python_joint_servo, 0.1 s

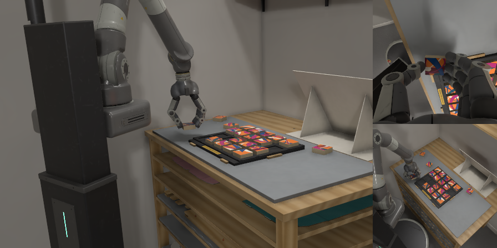R joints -28 25 -25 129 12 32 20, 475 25 87, 3 -3 -100, 76 -65 4, 46, tips 0 -35 176, 30 33 178, 0 34 178, -30 34 178. Torso joints 827. Base. Camera -777 -997 482, 75 62 -24, 62 -78 -6
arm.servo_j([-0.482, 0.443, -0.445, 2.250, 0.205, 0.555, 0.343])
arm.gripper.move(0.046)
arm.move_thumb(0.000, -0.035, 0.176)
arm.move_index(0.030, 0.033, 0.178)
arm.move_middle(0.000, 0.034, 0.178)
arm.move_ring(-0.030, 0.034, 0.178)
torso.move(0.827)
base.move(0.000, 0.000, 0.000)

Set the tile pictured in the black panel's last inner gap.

arm.servo_j([-0.488, 0.472, -0.545, 2.224, 0.242, 0.589, 0.512])
arm.gripper.move(0.031)
arm.move_thumb(0.000, -0.031, 0.175)
arm.move_index(0.030, 0.031, 0.177)
arm.move_middle(0.000, 0.030, 0.177)
arm.move_ring(-0.030, 0.031, 0.177)
